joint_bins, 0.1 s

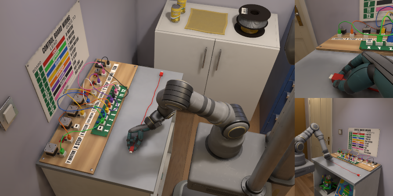R joints -23 48 -39 132 -56 -78 87, 431 62 870, 3 77 -64, 100 -3 1, 4, tips 14 27 105, 14 51 106, 5 37 58. Torso joints 572. Base. Camera 193 734 1960, 17 -65 -74, -97 -25 0

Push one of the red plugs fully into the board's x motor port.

122 118 120 130 120 132 131 0 128 128 128 128 128 128 128 128 128 128 128 128 128
